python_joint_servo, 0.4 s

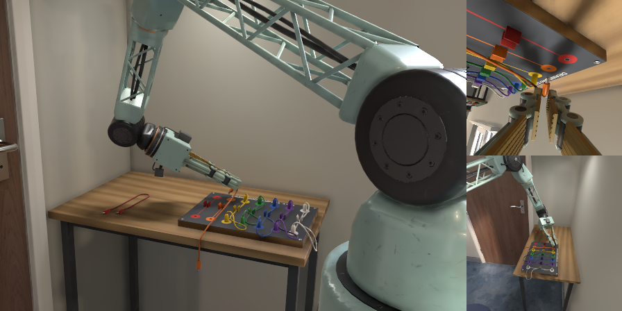R joints 35 65 85 -55 76 151, 503 -652 874, -75 -44 -49, 51 -86 -1, 9. Torso joints 162. Base. Camera 85 531 1284, 32 -91 -25, -94 -34 3
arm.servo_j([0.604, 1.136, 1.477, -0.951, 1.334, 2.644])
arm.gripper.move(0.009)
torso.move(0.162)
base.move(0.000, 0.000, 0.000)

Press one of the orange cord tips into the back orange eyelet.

arm.servo_j([0.603, 1.134, 1.478, -0.955, 1.331, 2.647])
arm.gripper.move(0.005)
